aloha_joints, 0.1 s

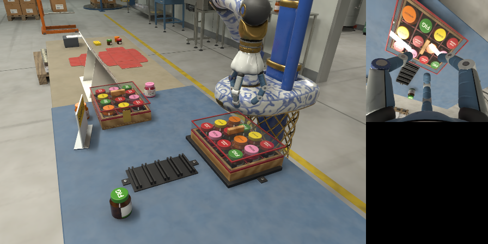R joints -15 47 67 74 -42 86 -13, 394 405 203, 0 -1 -100, 0 100 -1, 57, tips 0 -42 146, 29 17 146, -29 17 146. Torso joints 515. Base. Camera 879 1001 545, -38 -78 -49, -90 43 2
[-0.258, 0.815, 1.161, 1.290, -0.737, 1.494, -0.225, 0.40, 0.000, -0.042, 0.146, 0.029, 0.017, 0.146, -0.029, 0.017, 0.146, 0.515, 0.000, 0.000, 0.000]

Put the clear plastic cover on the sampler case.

[-0.262, 0.811, 1.161, 1.282, -0.734, 1.504, -0.228, 0.40, 0.000, -0.038, 0.146, 0.031, 0.018, 0.146, -0.031, 0.018, 0.146, 0.515, 0.000, 0.000, 0.000]
